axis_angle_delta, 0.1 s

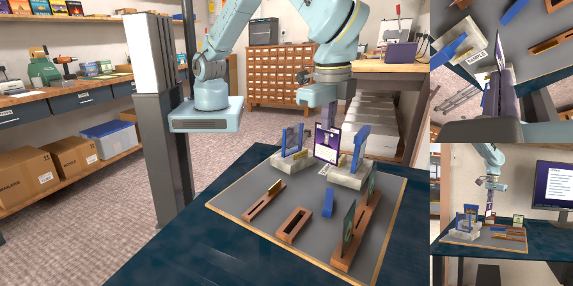R 415 -487 179, 4 2 -100, -75 -66 -4, 0. Base. Camera 281 -1010 359, -20 90 -40, 98 18 -7

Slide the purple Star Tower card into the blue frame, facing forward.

position: -1.2 3.0 1.3; rotation: -0.02 0.03 1.00 22.2; gripper: 0.0
base: 0.0 0.0 0.0
